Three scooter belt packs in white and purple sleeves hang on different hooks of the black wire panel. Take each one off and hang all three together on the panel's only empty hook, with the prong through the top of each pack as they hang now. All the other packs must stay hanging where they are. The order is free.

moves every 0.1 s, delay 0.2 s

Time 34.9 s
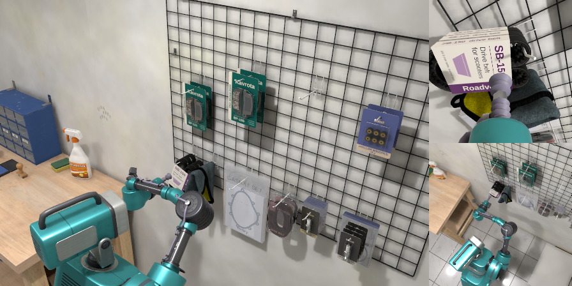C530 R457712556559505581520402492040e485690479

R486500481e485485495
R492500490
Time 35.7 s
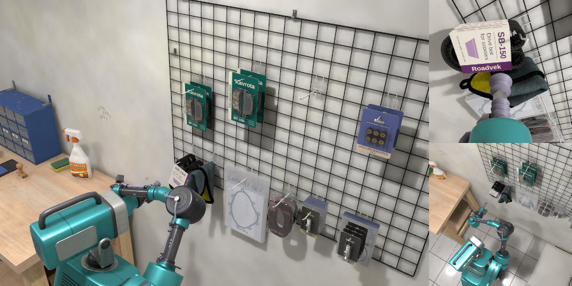C530 R449712546559505580520402492040e479683477

hold
hold
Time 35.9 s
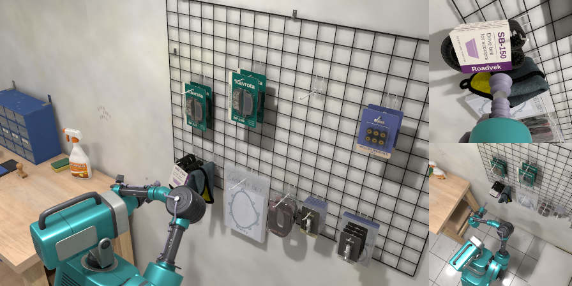C530 R449712546559505580520402492040e479683477

hold
hold
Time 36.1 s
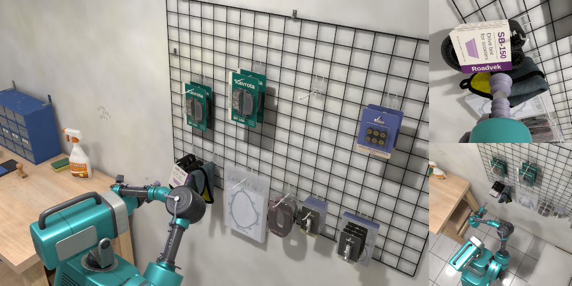C530 R449712546559505580520402492040e479683477

hold
hold
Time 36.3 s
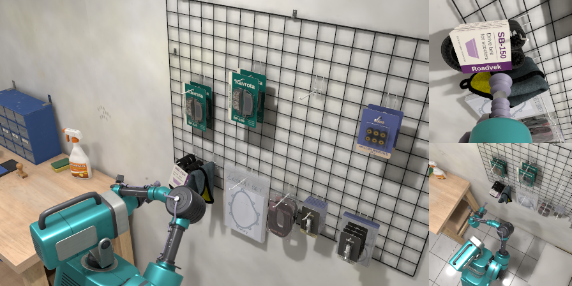C530 R449712546559505580520402492040e479683477

done
